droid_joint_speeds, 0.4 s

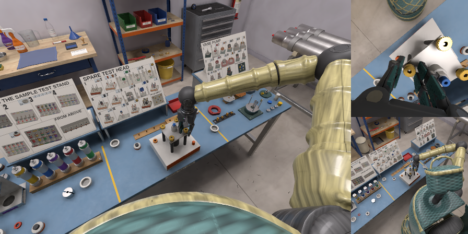R joints 100 52 58 119 -97 -66 -73, 619 -224 207, 0 0 -100, 64 77 0, 34. Torso joints 848. Head -16 48. Camera 126 -23 894, 64 -19 -74, -28 -96 0

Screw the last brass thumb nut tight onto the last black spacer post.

[0.03, -0.01, -0.03, 0.00, 0.01, 0.02, -1.27, 0.69, 0.000, 0.00, 0.00]
